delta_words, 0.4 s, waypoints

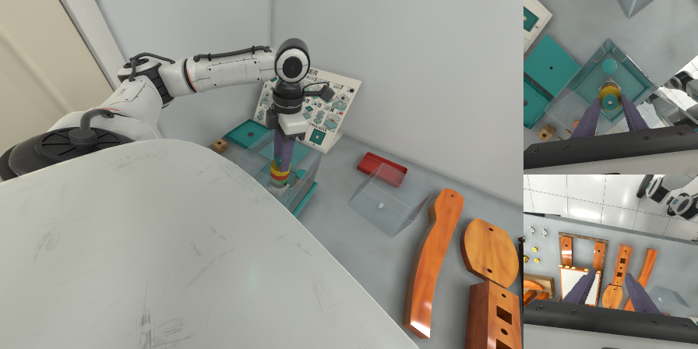R 498 309 -88, 13 98 17, -79 0 62, 67. L 56 384 389, -1 100 -1, 25 -1 -97, 47. Base. Head 54 49. Camera 568, 0 75 66, 100 0 0

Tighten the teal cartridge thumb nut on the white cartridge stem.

R right 0 L right 1 up 2 away 1 ccw 39 B500500500
